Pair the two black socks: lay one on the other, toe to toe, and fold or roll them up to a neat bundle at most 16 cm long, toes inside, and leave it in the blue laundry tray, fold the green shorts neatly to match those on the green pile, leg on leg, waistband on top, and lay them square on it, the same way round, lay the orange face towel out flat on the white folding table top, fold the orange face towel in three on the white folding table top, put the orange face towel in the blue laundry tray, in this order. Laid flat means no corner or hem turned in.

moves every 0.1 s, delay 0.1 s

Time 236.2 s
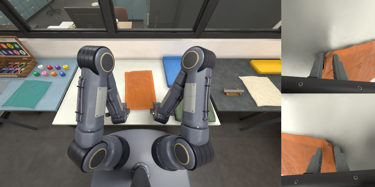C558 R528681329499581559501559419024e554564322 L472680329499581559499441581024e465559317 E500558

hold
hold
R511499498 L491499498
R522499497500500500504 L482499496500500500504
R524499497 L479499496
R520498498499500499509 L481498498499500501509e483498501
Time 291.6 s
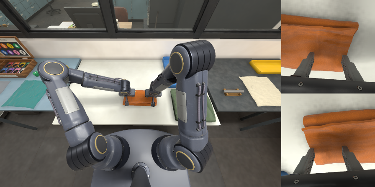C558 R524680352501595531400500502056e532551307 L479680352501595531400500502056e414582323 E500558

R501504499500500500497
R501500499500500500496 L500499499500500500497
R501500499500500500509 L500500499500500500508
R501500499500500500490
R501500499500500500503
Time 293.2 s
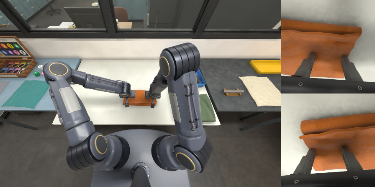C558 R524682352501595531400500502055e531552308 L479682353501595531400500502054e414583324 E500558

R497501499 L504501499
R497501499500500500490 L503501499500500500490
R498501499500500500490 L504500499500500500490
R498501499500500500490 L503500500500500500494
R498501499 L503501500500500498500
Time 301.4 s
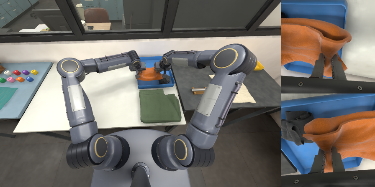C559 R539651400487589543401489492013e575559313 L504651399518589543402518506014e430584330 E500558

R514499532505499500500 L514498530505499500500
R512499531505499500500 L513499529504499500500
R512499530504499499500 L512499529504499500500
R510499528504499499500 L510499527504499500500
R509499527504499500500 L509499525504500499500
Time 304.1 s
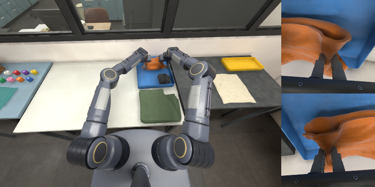C559 R550662437486582556401491488013e573590331 L515662435519580557402518506014e459606337 E500558

R498511499 L498511498e499510500
R498511499 L498512499e500512500
R498511500501499499500e500512503 L498512500
R498512501 L497512501501500500500
R499513503501500499500 L498513503
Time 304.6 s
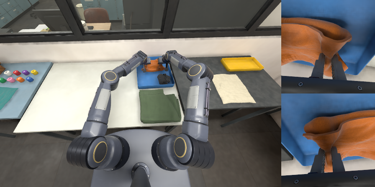C559 R549669438486582556401492487013e573594332 L514670435519580557402518507014e459611338 E500558

R499511505501501499500 L497511505
R498512505501501499500 L499512504501500500500
R499511503501501499500 L499511503
R499510502501501498500 L500511501501500500500
R499509501 L499508500
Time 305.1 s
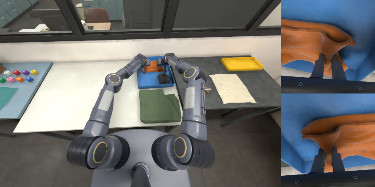C559 R549676440489581557401494489013e570600334 L514676438519579558402518507014e464617337 E500558

L499504499501500500500
R500500499501500500500
L499499498
hold
R500500498
R500501498 L499500498
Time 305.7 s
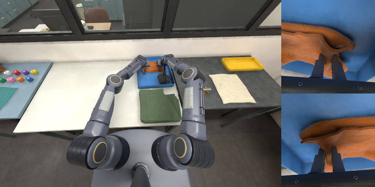C559 R549677441489581558401494489013e569601334 L514678438519579559402518507014e464618337 E500558

R500501499500500500510 L499500498500500500510
R499501499 L499500499
R499500499500500500507 L500500498500500500506
hold
R499499498
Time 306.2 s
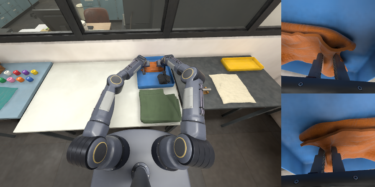C559 R549678441489581558401494490013e569602335 L514678438518579558402518507024e464618337 E500558

hold
L499499499500500499496
hold
R500499499500500500506 L499499498500500500506
R501499499 L498499497500499501500
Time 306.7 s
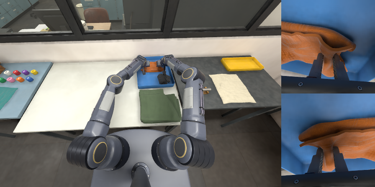C559 R549678441489581558401494490020e569602335 L514678439519579558402519507020e464618337 E500558

R502499499500500499512 L496499497500499501512
R503499499 L496498498500499501500
R503499499500501499506 L495498498500499501518
R503499499500501499500 L496498498500499502500
R502498499501501499506 L495498498500499502506
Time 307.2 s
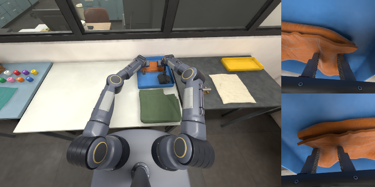C559 R551679441491581558401496490038e569602335 L512678438516580559401516505038e464617337 E500558

R503498499 L496499498
R503499499500500499506 L496499498500499501506
R504499499 L496499498
R503499498500501499506 L496498498500499501506
R503499498 L495498498500499502500
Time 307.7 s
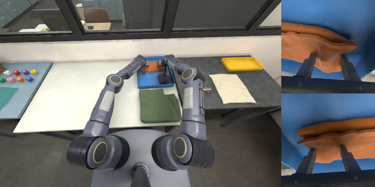C559 R553678441493581558400497492056e570601334 L510678438513580559401514503056e463617337 E500558

R502499499 L496498497
R504499499500500499500 L496499497500499501500
R503499499500501499500 L496499498500499501500
L498499498
hold
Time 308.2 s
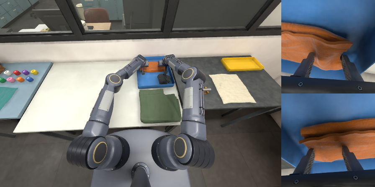C559 R554678441494581558400498493056e569601334 L509678438510580559401512502056e463616337 E500558

hold
hold
R500491498500500499503 L499492498500500500503
R500482497499500499504 L499484497499500500505
R500477495498500500500 L499479495498500500500
R501477493497500500506 L499479492497500500507
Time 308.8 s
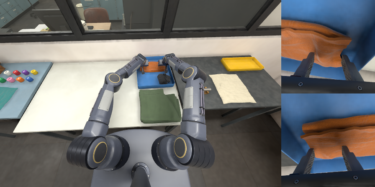C559 R555674441495582558400499493056e570597334 L508674438510581558401511502059e462612337 E500558

R501476492496499500500 L498478490496499500500
R501475489495499500500 L497476488495499500500
R503474486494500500500 L497476485494500500500
R503475484493500500505 L496477483493500501504
R503477481493500500500 L495477481493499501500e492487498
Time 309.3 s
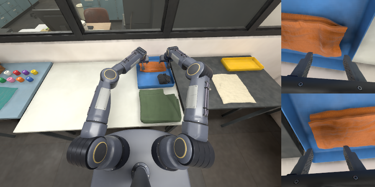C559 R556661435494586550400498492067e572588331 L507662432510586550401511500067e458603337 E500558

R504479479494500500500 L496478479494499500500
R505479478494500500500 L494479477494499500500
R504481478494500500503 L494481477494500500503
R504485479495499500500 L495484478495500500500
R504488481496499500500 L496486481496500500500
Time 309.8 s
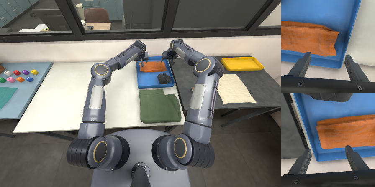C559 R558650424494592539400497492070e576577325 L505651420508591540401510498070e450594336 E500558

R502492488497500500500 L497491488
L498497495499500500500
hold
hold
R503496490499500499504 L492496490499500501504
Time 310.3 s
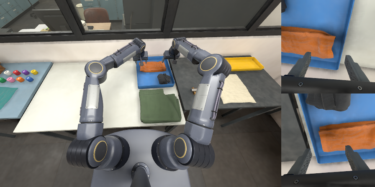C559 R559649421494593537400496492070e576575324 L504649417508592538401510497070e448592335 E500558

R506493480498500499508 L484493481498500501509
R509490474498500499500e514484486 L477491475497499501500e471489493
R509490472497500500514 L475490472496499501514e469489492
R510490471496500499500 L473490471496500501500e469487490
R511489468496500499506 L471489469496500501506e468484486
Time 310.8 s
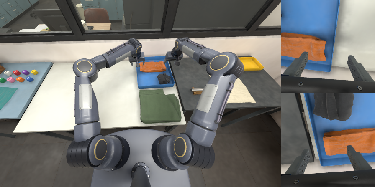C559 R563645410495594533400497492084e582566316 L494645407506594534400508496084e432585331 E500558

R511488467496500499500 L471489467496499502500e470485485
R512488466496500499506 L470488466495499502506
R512488466496500499500 L469488466495500502500
R512488466496501499506 L469488466495500502505
R512488467495501499500 L470489467495499501500
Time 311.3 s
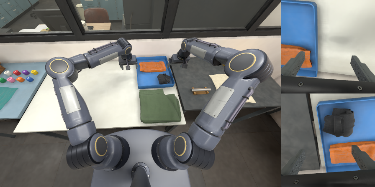C558 R569639393497596526400499493101e587556303 L478639390503596527400504495101e416575321 E500558

R512489467495500499505 L470489468496499501505
R511490469496500499500 L472489470496499502500e479489478
R510490471497500499503 L475490472496500502504
R508491475497500500500 L478492475496500501500
R508492478497500500500 L480492478497500501500
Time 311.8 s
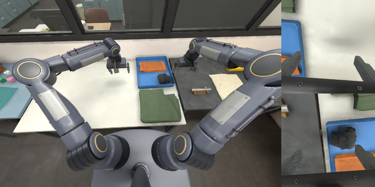C558 R575634377499598520400500493110e589548292 L463634374500598520400501494110e405568308 E500558

R504495486 L489495487
hold
L500500499
hold
hold
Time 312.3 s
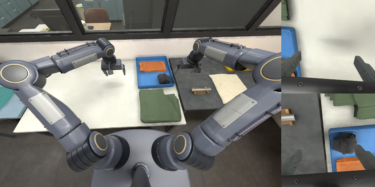C558 R577632373498598518400500493110e589547289 L459632370499598517400500494110e403566305 E500558

hold
hold
hold
hold
hold
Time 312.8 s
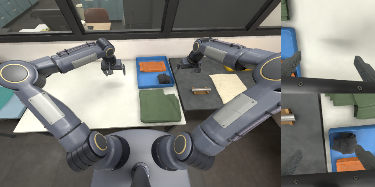C558 R577632373499598518400500493110e589547289 L459632370499598517400500494110e403566305 E500558

hold
hold
